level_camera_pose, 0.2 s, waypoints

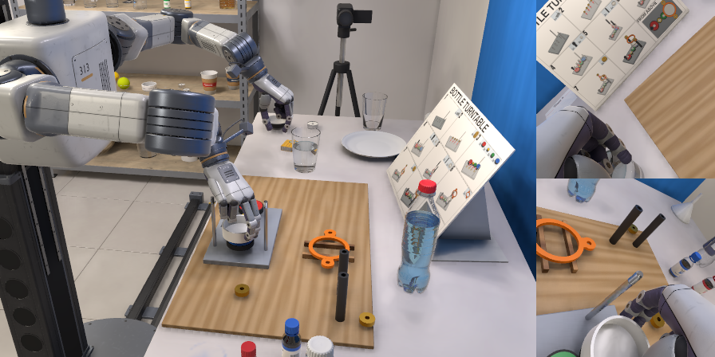R -62 608 954, 0 100 1, 62 1 -79, 68, tips 15 7 124, 24 89 126, 6 89 125, -10 43 56, -22 42 51. L 24 536 1322, 0 100 0, -96 0 28, 14, tips 15 -26 124, 15 -68 126, 6 -43 74, -9 -40 66, -21 -39 59. Camera 689, 0 46 89, 100 0 0
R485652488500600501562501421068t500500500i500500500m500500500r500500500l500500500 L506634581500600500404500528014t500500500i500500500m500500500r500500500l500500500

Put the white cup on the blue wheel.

R485652488500600501562501421066t500499500i500501500m500501500l501500500 Lt500499500m500500499
